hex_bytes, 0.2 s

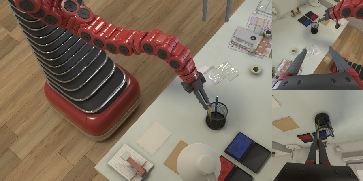R 154 1383 733, 43 78 -45, 82 -14 55, 6. L 205 1234 1039, -11 77 -63, -99 -17 -3, 80. Camera 1530, -8 86 51, 100 9 0

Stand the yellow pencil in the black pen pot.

7FC80080280680E7FD955800800800800800800000
